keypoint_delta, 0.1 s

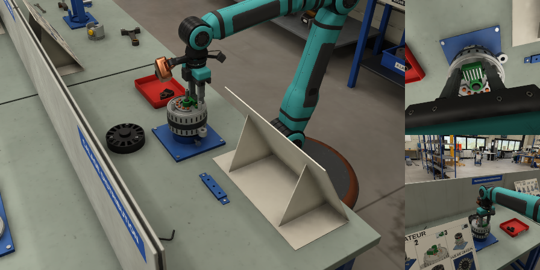R -24 735 1157, 0 100 0, 50 0 -87, 46. Base. Camera 894, 0 61 79, 100 1 0

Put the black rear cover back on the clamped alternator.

R500494501496499506504499492 B500500500
